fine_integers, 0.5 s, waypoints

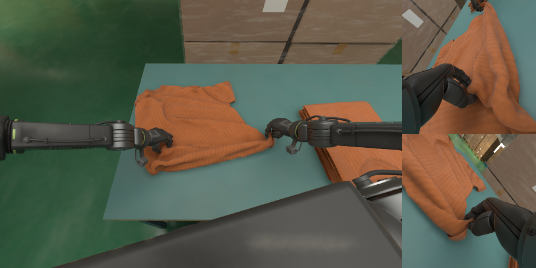R 380 -359 32, 8 2 -100, 96 25 8, 0, tips 7 44 100, 19 44 105, 2 50 107, -10 40 103, -23 42 92. L 440 38 21, 0 1 -100, -47 88 0, 21, tips 14 -28 102, 17 -58 104, 4 -64 104, -11 -62 102, -23 -63 92. Base. Head -15 58. Camera 120 -19 595, 51 -14 -85, -26 -97 0
38029,-35877,3212,18898,24481,1027,0,729,4374,9989,1905,4408,10475,151,5003,10719,-1031,3983,10250,-2301,4177,9198,44010,3834,2126,-7632,30446,86,2060,1372,-2787,10202,1738,-5843,10398,352,-6372,10412,-1093,-6243,10242,-2321,-6313,9212,0,0,0,-2609,10112

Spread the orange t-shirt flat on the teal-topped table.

38018,-35866,3217,18900,24481,1023,0,1731,6775,8385,1590,2623,9545,365,3570,9943,-1031,3979,10251,-2294,4175,9198,43991,3836,2151,-7631,30447,83,4333,1244,-1163,10506,1738,-6669,10525,352,-6664,10531,-1092,-6722,10240,-2308,-6892,9193,0,0,0,-2605,10103
